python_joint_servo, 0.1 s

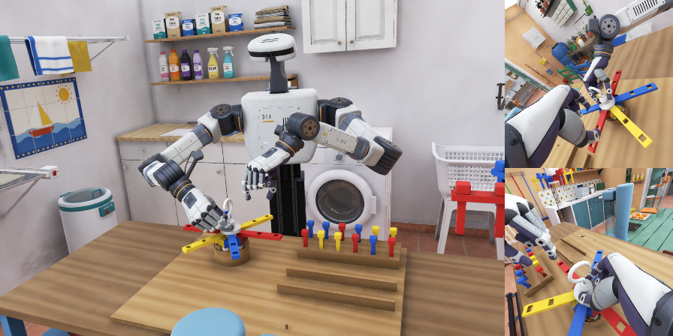R joints 56 43 -50 87 92 -53 26, 631 -122 121, -19 69 -69, 97 26 0, 14, tips 15 25 125, 15 64 126, 6 43 74, -9 41 66, -21 39 60. L joints 72 20 -55 88 71 -69 -2, 608 -34 191, 9 -15 -98, -49 85 -18, 30, tips 15 -16 124, 15 -77 125, 7 -44 74, -10 -40 66, -22 -39 59. Torso joints 717. Base. Camera 1635 104 570, -95 -14 -28, -12 99 -8
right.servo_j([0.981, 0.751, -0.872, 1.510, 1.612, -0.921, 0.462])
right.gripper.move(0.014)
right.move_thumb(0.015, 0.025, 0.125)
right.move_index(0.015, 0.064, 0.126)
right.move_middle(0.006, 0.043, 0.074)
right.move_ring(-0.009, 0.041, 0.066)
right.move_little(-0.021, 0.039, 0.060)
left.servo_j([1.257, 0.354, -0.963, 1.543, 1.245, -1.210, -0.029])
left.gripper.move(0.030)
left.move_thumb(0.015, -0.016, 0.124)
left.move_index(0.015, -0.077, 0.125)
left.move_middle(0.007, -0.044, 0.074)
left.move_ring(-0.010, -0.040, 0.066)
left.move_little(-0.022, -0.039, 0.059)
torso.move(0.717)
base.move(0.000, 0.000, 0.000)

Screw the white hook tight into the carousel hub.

right.servo_j([0.977, 0.749, -0.872, 1.507, 1.613, -0.919, 0.456])
right.gripper.move(0.000)
right.move_thumb(0.019, 0.060, 0.111)
right.move_index(0.021, 0.035, 0.112)
right.move_middle(0.006, 0.043, 0.071)
right.move_ring(-0.009, 0.041, 0.063)
right.move_little(-0.021, 0.039, 0.057)
left.servo_j([1.204, 0.449, -0.927, 1.546, 1.301, -1.198, -0.140])
left.gripper.move(0.029)
left.move_little(-0.021, -0.040, 0.060)
